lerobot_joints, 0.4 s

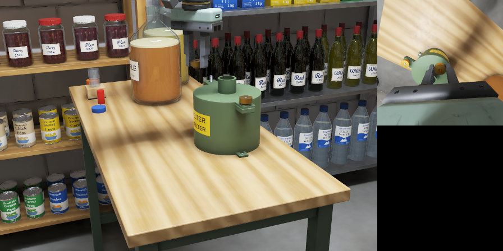R joints 3 44 28 78 -21 64 -8, 633 145 217, -1 -1 -100, -59 81 0, 29. Torso joints 491. Camera 271 -858 462, 30 89 -35, 94 -33 -2
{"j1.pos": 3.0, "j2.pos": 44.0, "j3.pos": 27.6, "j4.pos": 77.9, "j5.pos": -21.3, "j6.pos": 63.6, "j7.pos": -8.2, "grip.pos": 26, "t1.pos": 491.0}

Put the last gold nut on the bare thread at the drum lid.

{"j1.pos": -8.9, "j2.pos": 57.9, "j3.pos": 27.4, "j4.pos": 47.4, "j5.pos": -23.9, "j6.pos": 79.0, "j7.pos": -14.1, "grip.pos": 17, "t1.pos": 491.0}
